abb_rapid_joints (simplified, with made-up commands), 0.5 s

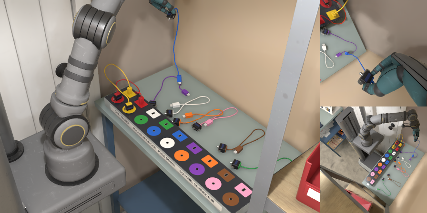R joints 5 22 44 70 -31 68 -62, 539 162 1191, 50 -56 -66, 17 81 -56, 12, tips 13 21 104, 12 55 105, 5 37 53. Torso joints 574. Base. Camera -252 -776 1838, 48 59 -65, 78 -62 1
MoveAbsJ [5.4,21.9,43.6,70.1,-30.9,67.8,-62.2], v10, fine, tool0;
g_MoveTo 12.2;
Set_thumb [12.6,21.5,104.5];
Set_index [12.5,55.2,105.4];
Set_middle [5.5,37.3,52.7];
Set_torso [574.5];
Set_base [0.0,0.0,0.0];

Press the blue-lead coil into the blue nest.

MoveAbsJ [5.8,21.7,43.6,70.3,-30.6,67.7,-62.4], v200, fine, tool0;
g_MoveTo 0.0;
Set_thumb [13.0,31.6,101.6];
Set_index [14.0,44.3,102.4];
Set_middle [5.5,37.3,52.6];
Set_base [-1.9,-90.2,-0.1];
